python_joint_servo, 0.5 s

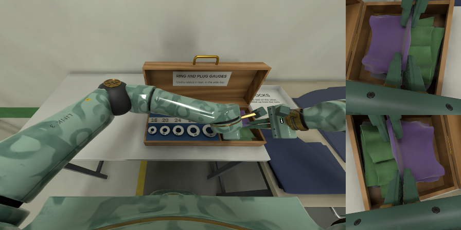R joints 83 93 -95 127 -99 47 -81, 391 -325 68, 35 45 -82, 92 0 39, 4. L joints 85 -12 -98 91 -154 69 -2, 388 -251 68, 33 -56 -76, -92 1 -40, 9. Torso joints 313. Base. Head 0 54. Camera 148 0 479, 58 0 -81, 0 -100 0
right.servo_j([1.451, 1.632, -1.667, 2.221, -1.732, 0.826, -1.414])
right.gripper.move(0.004)
left.servo_j([1.475, -0.206, -1.710, 1.580, -2.689, 1.196, -0.034])
left.gripper.move(0.009)
torso.move(0.313)
base.move(0.000, 0.000, 0.000)
head.move(0.001, 0.949)

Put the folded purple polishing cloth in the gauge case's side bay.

right.servo_j([1.446, 1.636, -1.670, 2.223, -1.732, 0.823, -1.416])
right.gripper.move(0.006)
left.servo_j([1.473, -0.209, -1.712, 1.581, -2.692, 1.199, -0.029])
left.gripper.move(0.008)
head.move(0.002, 0.949)
